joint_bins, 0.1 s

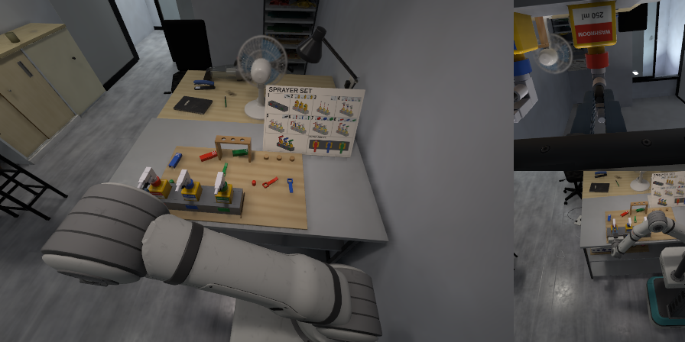R joints -88 50 100 -93 87 -30, 300 554 953, 100 3 -2, -3 100 0, 10. Torso joints 463. Base. Camera -1 158 1489, 62 7 -78, 11 -99 0

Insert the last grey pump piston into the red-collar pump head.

129 128 128 127 128 128 21 128 128 128 128
